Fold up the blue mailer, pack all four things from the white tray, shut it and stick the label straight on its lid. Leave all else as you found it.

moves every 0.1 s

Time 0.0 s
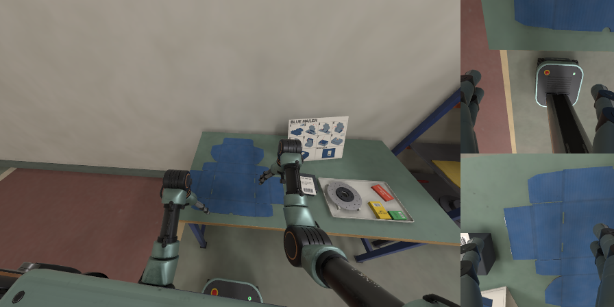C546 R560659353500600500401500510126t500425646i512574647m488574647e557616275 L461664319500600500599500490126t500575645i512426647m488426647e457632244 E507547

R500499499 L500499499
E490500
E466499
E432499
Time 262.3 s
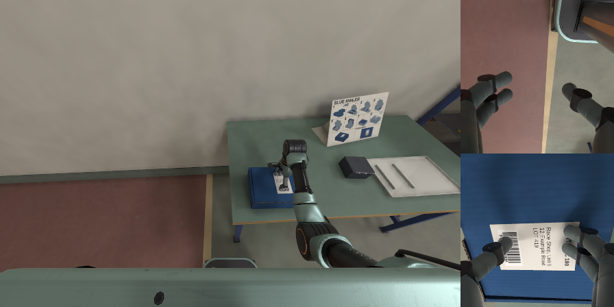C551 R568671344500600494497506600062t500461645i512541647m488540647e568623269 L435722181500597476600500501060t500539645i512462647m488462647e436592166 E500552

R508493485
R512495472i500498500m500499500
R514498464i500495499m500496499
R514499464
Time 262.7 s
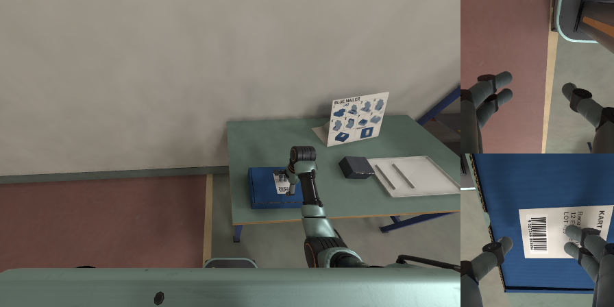C551 R572670333500600494497506600062t500461645i512540647m488540647e573627260 L435722181500597476600500501060t500539645i512462647m488462647e436591166 E500552

R513501466
R511503470
R507505480
R503507491
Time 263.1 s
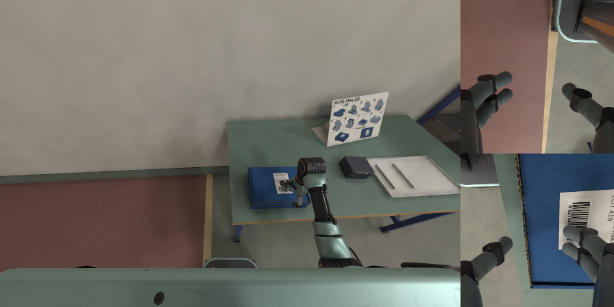C551 R576672322500600494497506600060t500461645i512539646m488539646e580629248 L435722181500597476600500501060t500539645i512462647m488462647e436592167 E500552

R501506503
R500503511
R499502516
R499502517
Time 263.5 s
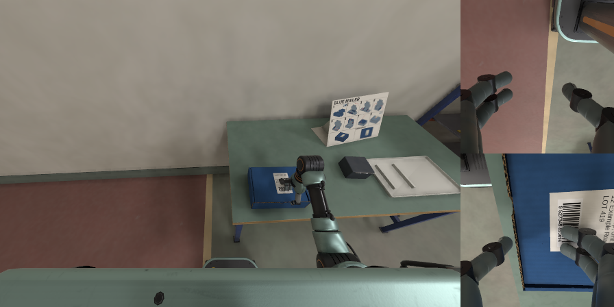C551 R577672327500600494497506600057t500461645i512536646m488536646e579628251 L435722181500597476600500501060t500539645i512462647m488462647e436592167 E500552

R500501517i500503501m500503501
R500501516m500504501
R500498513i500504501m500505501
R500493508
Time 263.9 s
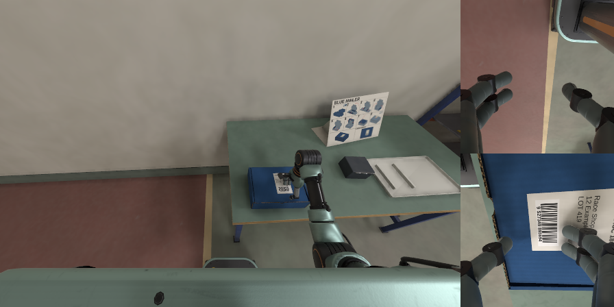C551 R576672332500600494497506600060t500461645i512538647m488539647e578627257 L435722181500597476600500501060t500539645i512462647m488462647e436592166 E500552

R500492504
Ri500499500m500499500
hold
hold
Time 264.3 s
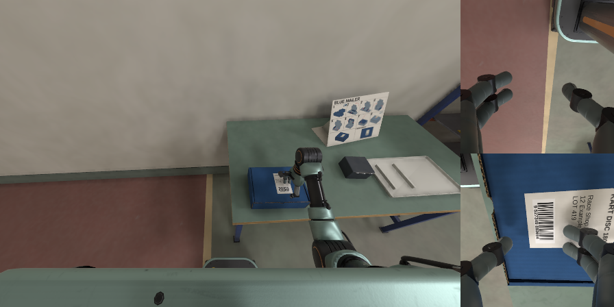C551 R576670333500600494497506600060t500461645i512538647m488539647e578627258 L435722181500597476600500501060t500539645i512462647m488462647e436591166 E500552

R501496498501500500500t500498501i500501500m500500499
R505481488508500500500t500490501i500509500m500509500
R510466475514500500500t500485500i500515500m500515500
R509465461515500500500m500513500
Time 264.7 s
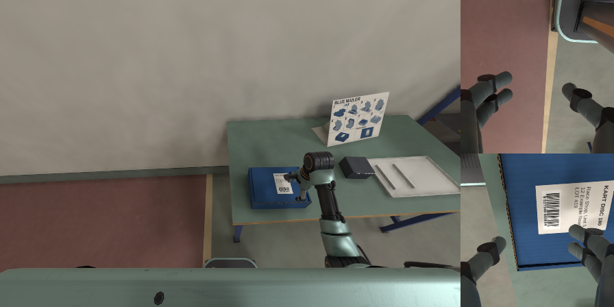C551 R579661326500600508497492600081t500451646i512548647m488548647e584627249 L435722181500597476600500501060t500539645i512462647m488462647e436591166 E500552

R507469454514499500500
R505475457511499500500
R503480465508500500500t500499500
R502483470507500501500
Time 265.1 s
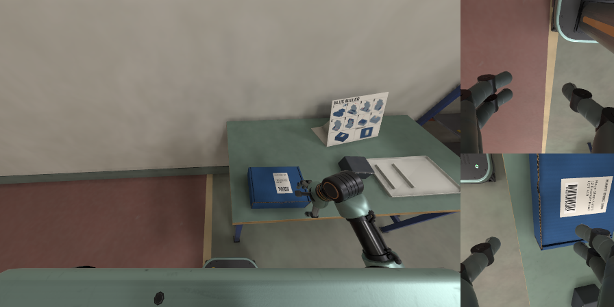C551 R581651311500597522497478597089t500446645i512553647m488553647e606619228 L435722181500597476600500501060t500539645i512462647m488462647e436592167 E500552

R501489481
hold
R499500501500500500500
hold
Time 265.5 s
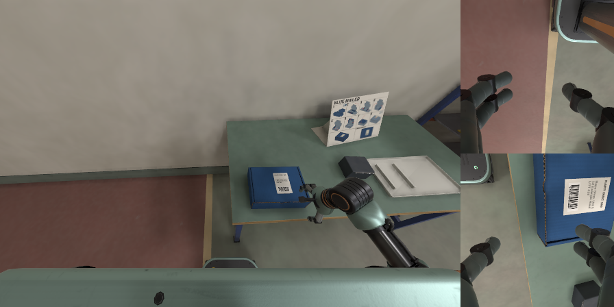C551 R581649306499597526497474596090t500446645i512553647m488553647e617610223 L435722181500597476600500501060t500539645i512462647m488462647e436592167 E500552

hold
hold
hold
hold
hold
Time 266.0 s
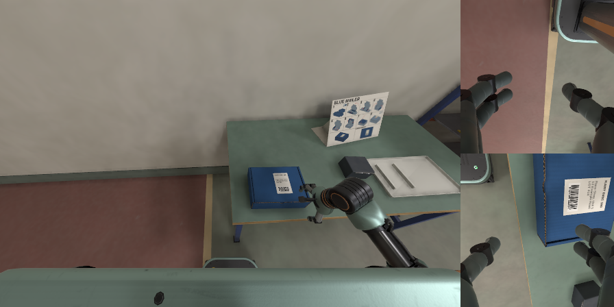C551 R581649306500597526496474596090t500446645i512553647m488553647e617610223 L435722181500597476600500501060t500539645i512462647m488462647e436592167 E500552

hold
hold
hold
hold
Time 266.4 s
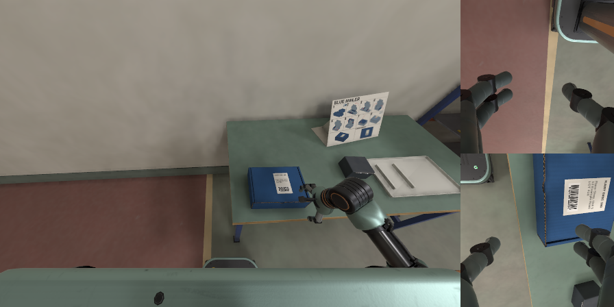C551 R581649306500597526496474596090t500446645i512553647m488553647e617610223 L435722181500597476600500501060t500539645i512462647m488462647e436592167 E500552

hold
hold
hold
hold
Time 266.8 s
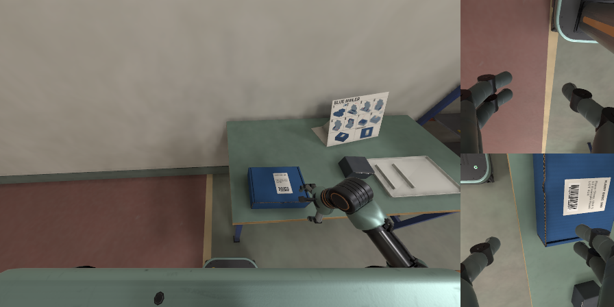C551 R581649306500597526496474596090t500446645i512553647m488553647e617610223 L435722181500597476600500501060t500539645i512462647m488462647e436592167 E500552

done
